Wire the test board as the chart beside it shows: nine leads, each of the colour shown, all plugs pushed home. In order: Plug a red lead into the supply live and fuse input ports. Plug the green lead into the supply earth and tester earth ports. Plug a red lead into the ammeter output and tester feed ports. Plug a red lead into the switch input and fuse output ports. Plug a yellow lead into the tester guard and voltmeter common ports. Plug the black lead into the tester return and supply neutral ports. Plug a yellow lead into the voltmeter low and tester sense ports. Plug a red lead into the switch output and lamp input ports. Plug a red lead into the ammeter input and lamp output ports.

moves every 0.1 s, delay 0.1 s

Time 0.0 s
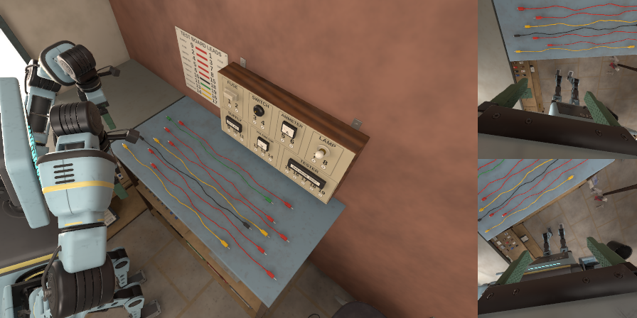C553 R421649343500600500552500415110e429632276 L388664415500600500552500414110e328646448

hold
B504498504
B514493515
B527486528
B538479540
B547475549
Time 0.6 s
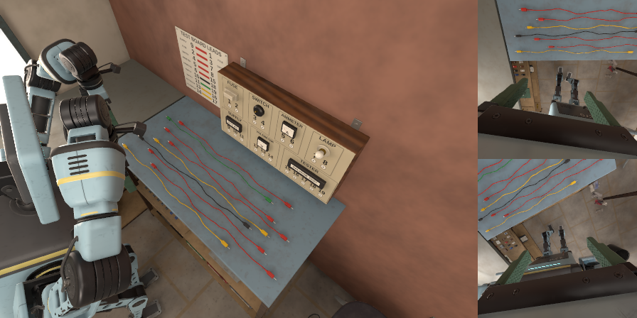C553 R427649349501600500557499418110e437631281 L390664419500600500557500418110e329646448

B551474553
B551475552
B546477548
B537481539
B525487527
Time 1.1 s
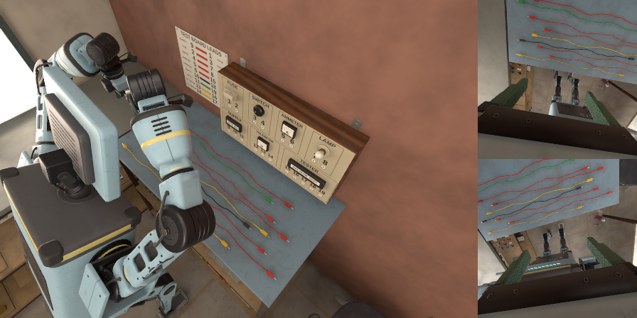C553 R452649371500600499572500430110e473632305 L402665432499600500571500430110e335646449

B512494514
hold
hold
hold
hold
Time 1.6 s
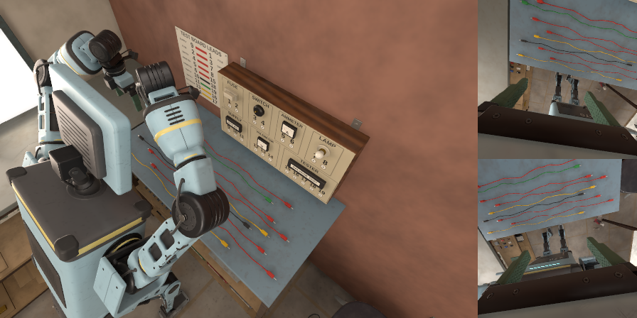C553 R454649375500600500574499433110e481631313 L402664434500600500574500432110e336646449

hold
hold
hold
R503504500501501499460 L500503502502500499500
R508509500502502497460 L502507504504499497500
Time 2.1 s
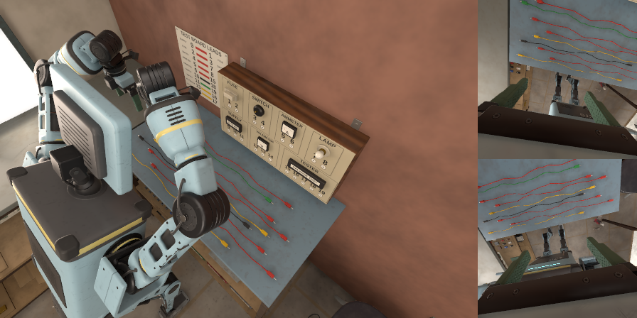C553 R455649375501600500574500433110e481632313 L402664434500600500574500432110e336646449

R515516500504503494460 L504512508506499495500
R520523500506504492460e516511487 L505515511509499493500
R525529500508505490460e522517486 L505519513511498490500
R529532500509506489469 L506522515513498489500
R531533500509507488500 L507524516514498489500
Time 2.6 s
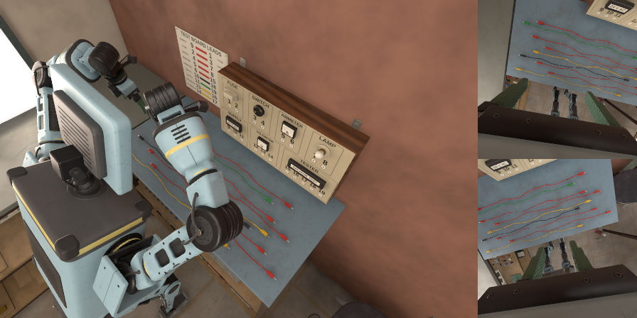C553 R464659375513599508569497428047e488637307 L405671439511598514575501434110e331649451

R531533500509507488500e520522485 L507524516514498489500
R530532500509506488500e520524487 L506522516514498489500
R531532500509506488500e516520484 L506522516513498489500e490520509
R531532499510507488500 L506521516513497488500
R530533499509507488500 L506522516514497488500
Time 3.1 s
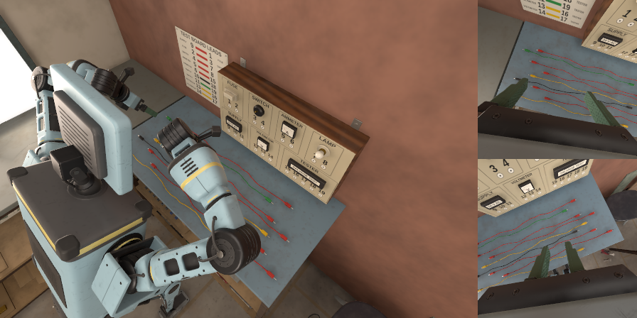C553 R480678375536591522559496420030e499648298 L408684448529587539578502437110e323658455

R530532499509506488500 L506522516514498489500
R529531499509506488500 L506521515514498489500
R526528499508506489500 L505519513512498490500
R522524499507505491500 L504515511510499492500
R516517499505503493500 L503511508508499494500
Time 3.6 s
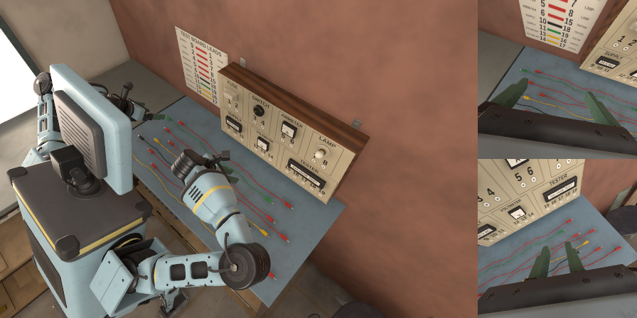C553 R497696374559574531548499412030e505658292 L412697456545565562581500441110e319667459

R510510499503502496500e502504496 L502507505505499496500
R505505500501501498500 L500503502
L500501501
R500501500500500500500
L500500500
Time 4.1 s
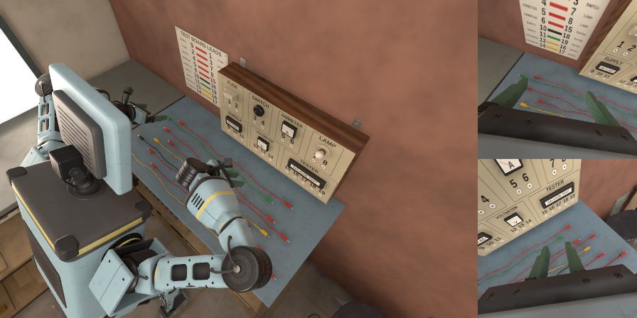C553 R501700374564570533546500411030e506661290 L412699458547559566581500442110e319670460

L500500500500500500460
R503503501500502500500 L500503503500498500460
R507507502500504500500 L500508508499496500460
R513513503500506500500 L502514515498492500460
R519519505500509500500 L502519521498489500460
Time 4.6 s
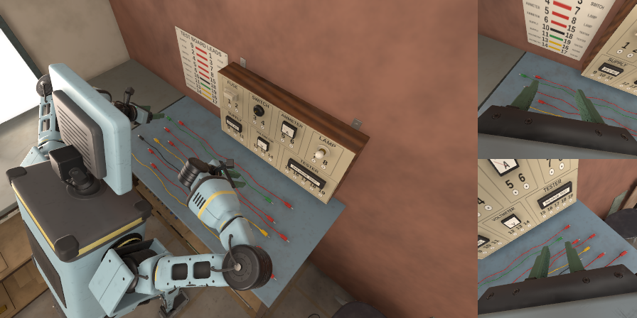C553 R503702375565569530542500409030e507661291 L412702461544560567584499446064e319671460

R524525506500512501500 L503524525497486500500e515505504
R527528507500513501500 L503528529497484500500e516506505
R529529506500513500500 L503529530497483500500e519510506
R530529507500514500500 L503529530496483500500e520509505
R529530507500514500500 L502530530496483500500
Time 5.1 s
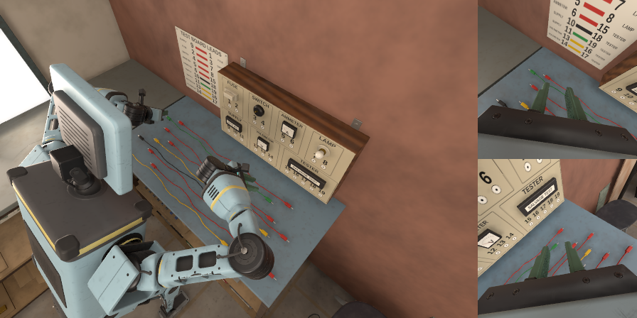C553 R516715378569570516523500403030e509667299 L414714474526563573595497469031e328675463

R528530507500513500500 L502530530497484500500
R528530506500513500500 L503529529497484500500
R529530507501514500500 L503529529496483500500
R529530507501514501500 L503529529496483500500
R528530507500513501500 L503529529497484500500e523512501
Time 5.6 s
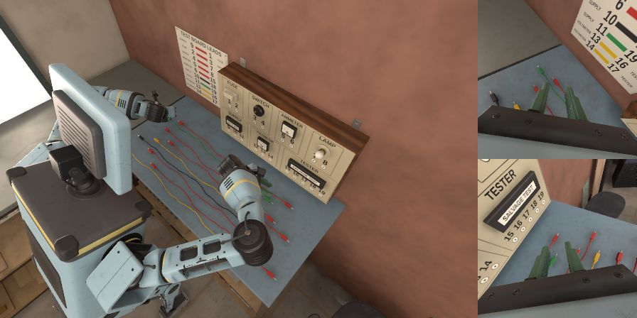C553 R534733382571571496493501400030e511675310 L415732492500569572600496504031e339681465

R528529507500513500500e498515524 L503529528497484500500e524511500
R528529507500514500500 L503529528497484500500e526514499
R527529508501514500500 L503528528497484500500e527517498
R525530509500513501500 L503529528496484500500e529517496
R522529509500512501500 L503529525496484500500
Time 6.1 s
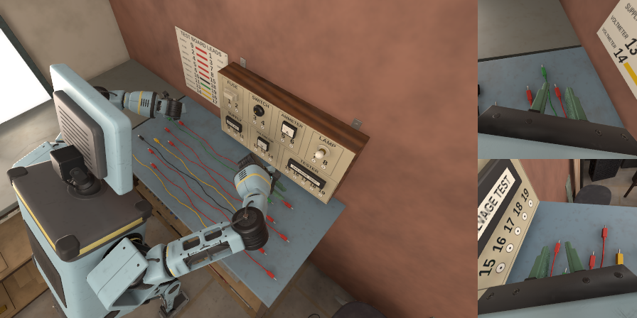C553 R547748386567571479469501405030e509685324 L417747506480573565595498532031e353689465

R518525509501511500500 L503527521497486500500
R511523507500508500500 L502525515498489500500
R506518506500506500500 L501520509499492499500
R502512503 L500514504499495499500
R500507501500502500500 L500509502
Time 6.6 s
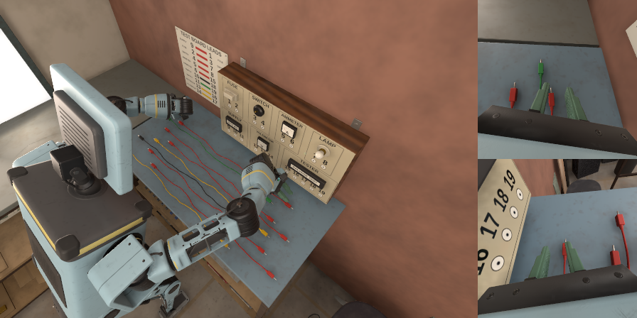C553 R556762390561572466451500413030e504696338 L418762517464576554583500555031e367699461

R500503500 L501504500500499500500
hold
hold
R500500500
R500501499 L500500500500500500494
R500505495 L501504497
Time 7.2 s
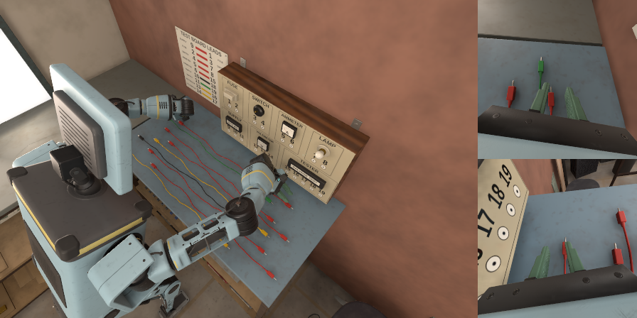C553 R556763390561572465450500413030e503698339 L418763517463577553582500557031e369701460

R501509491 L502510494
R501512490 L502514491
R501512492501499500500 L503515491
R501511496 L502514494
R500510498 L501510497
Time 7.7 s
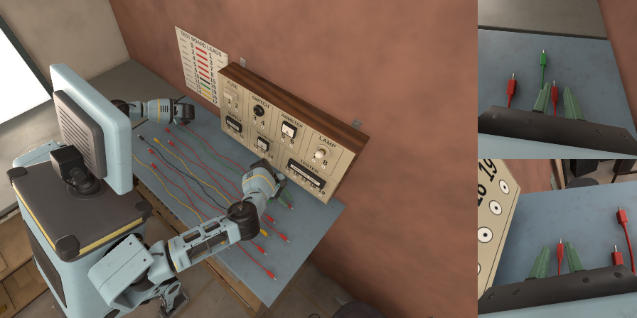C553 R556768386561572466451501413030e505699336 L419769514463577553582500557025e369704460

R499509500 L500507499
R500508500 L500507500
R500507501 L500506500
R500505500 L500504500
R500504500
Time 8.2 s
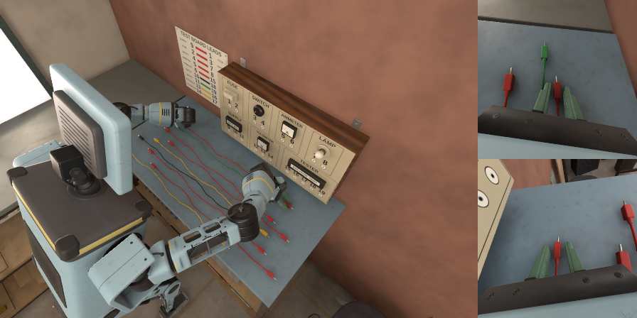C553 R556772386561572466451501413031e505702336 L419773513463577553582500557025e370706459

hold
hold
hold
R500503500500500501470 L500503501500500500475
hold
hold
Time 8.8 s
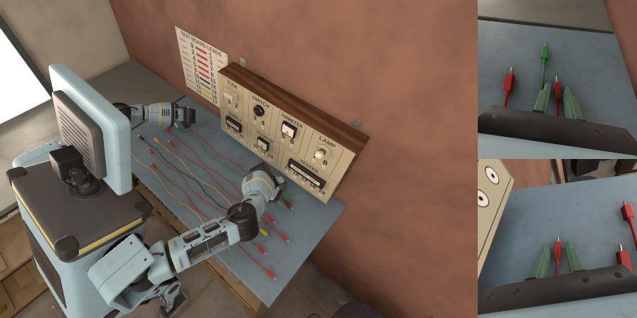C553 R556772386561572466451500413027e505702336 L419773513463576553582500557020e370706459

L500503501
hold
hold
R500498502 L501499500499501500500e499494501
R498493503501499500500 L502493499499502499500
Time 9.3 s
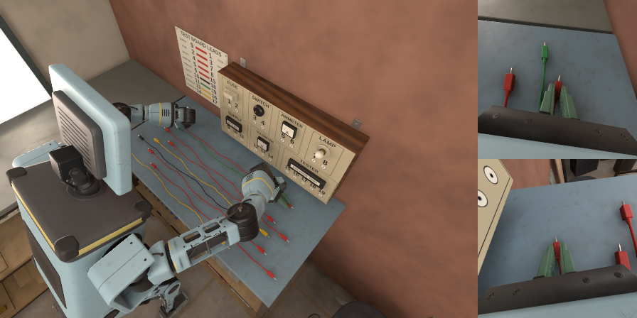C553 R556772386561572466451500413012e505702336 L419773513463576553582500557012e370707459

R495483502502498500500 L504483496500503498500
R490475500502496500500 L505474493500505498500
R483471497502494501500 L506468489500508497500
R478470495503492501500 L508465487500511495500
R474470493504491500500 L511464485500514494500e477478507
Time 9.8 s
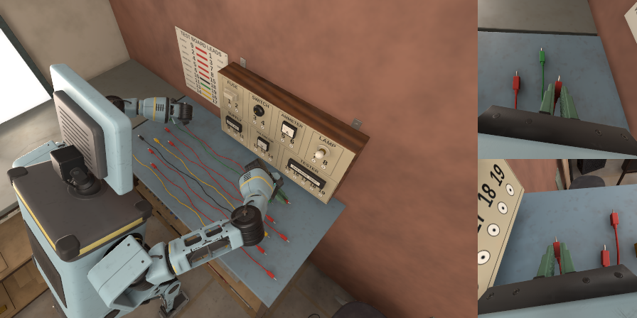C553 R550761386563573474458503409012e508694330 L422761509473578557588496547012e365699462

R470471491504490501500 L512467482499516494500e478478505
R469472490505489501500 L513474478499516493500
R469471491505489501500 L515483474499516493500
R468474494504489501500 L517494469500516493500
R468474500504489501500 L520499466500516493500
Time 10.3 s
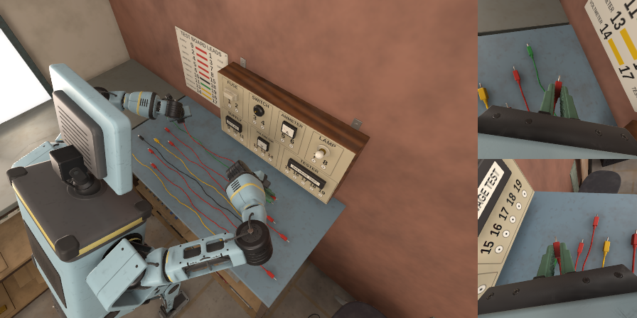C553 R536747381565575492475511404012e512683313 L428747498498580560596486522012e353690465

R469476508504489501500 L521504463499517493500e495502501
R469478516505489501500 L523506463499517493500e499500500
R469480524505489501500 L525506465500516493500
R469482529505488501500 L529506467500516493500
R469483532505488501500e493487518 L532507469499517493500
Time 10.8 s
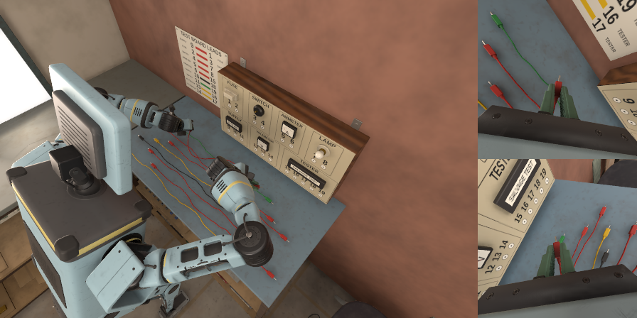C553 R517733388563576514498520402012e511677310 L442749477530578555595472489012e351691465

R469482532505489500500e493488519 L533506470500517493500
R468481531505489500500e493490518 L533505470500517493500
R468482531505488501500 L533504472500516493500e511506498
R469482531505488501500 L530504479499515493500e511506497
R469481531505489501500 L527503486500514494500
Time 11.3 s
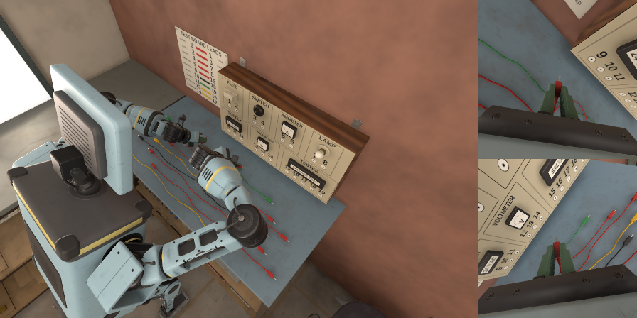C553 R499723405557574534519529406012e507671320 L460751461555573541583460461012e358696464

R468481531505489501500 L522503497500512495500
R468481531505488500500 L519501505500510496500
R470482531505488500500 L516499510499508496500
R472483532505488501500 L515499512500507496500
R479486536505488501500 L514500514500506497500
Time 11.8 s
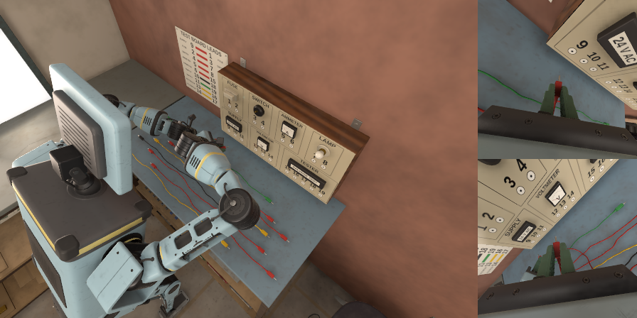C553 R482713423547571552538537415012e502667330 L471752461568568529570453446012e360698463

R487489540505488501500 L514500514500506498500e505497499
R497493545506487501500 L513500513500504498500e507496498
R505497548506487501500 L511499512500503499500
R509498548506488500500 L508499509500502499500
R510500545505489500500 L506500506
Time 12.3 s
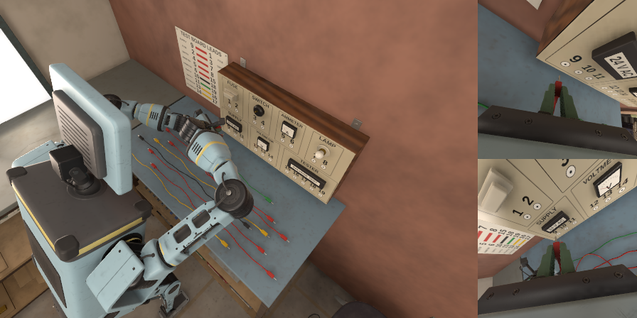C553 R478708446531566568555546430012e498670340 L478752468572565523564451441012e363698463

R509500539504491500500
R507500533504493500500 L501500501500501500500
R505500526503495500500 L500500500
R504500519 L500500500500500500500
R503500512501499500500
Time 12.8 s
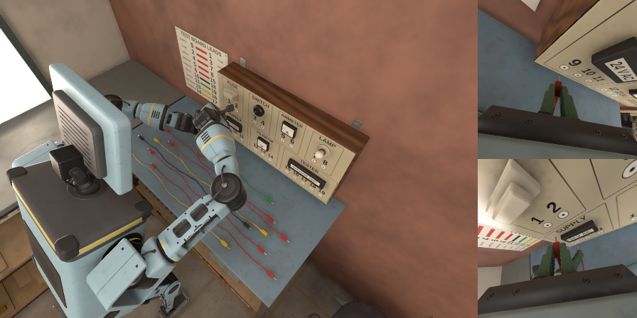C553 R482708465521562576564550441012e494677349 L479752469573565522563450440012e364698462

R502500508501499500500
hold
hold
hold
hold
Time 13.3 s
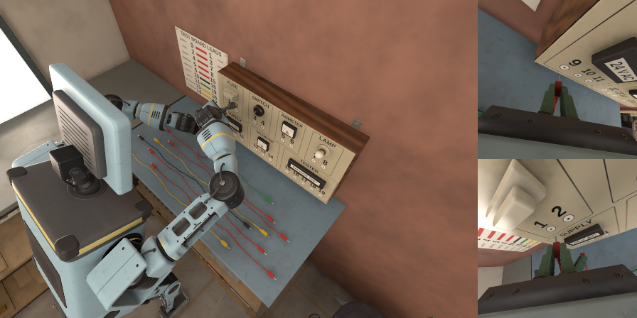C553 R483708468521561577565550443012e492678351 L479752469573565522563450440012e364698462

hold
R500500501
R501499503 L502499501
R501499504500499500500 L504498502499500500500
R501499504 L505498502
R502498505 L505498502
R502498505 L505498502
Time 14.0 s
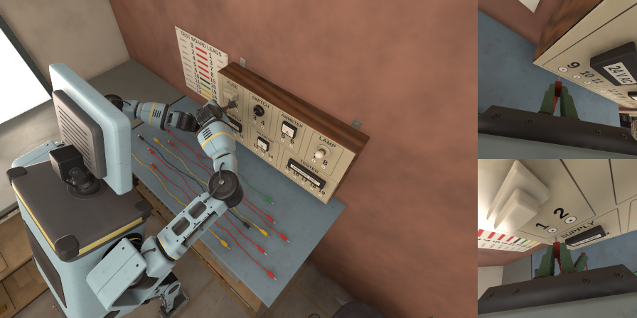C553 R483708469520561577565550443012e491678352 L481751470573565522563450440012e365698462

R502499505 L505498502
R503500504 L505499503
R504500504 L504499504
R504500504 L504500503499500500500
R503500504 L504500504
